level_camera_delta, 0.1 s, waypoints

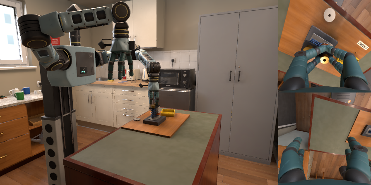R -67 53 701, 0 100 0, 27 0 96, 112, tips 19 -66 131, 19 66 131, -19 66 131, -19 -66 131. L 86 266 1110, 0 100 0, -6 0 100, 0, tips 19 7 126, 19 -3 124, -19 -16 130, -19 16 130. Base. Camera 1253, 0 18 98, 100 1 0

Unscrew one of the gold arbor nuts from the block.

R500501500500500500500 L500498502500509500510t500514505i500483506m500500499r500500499 B500501500
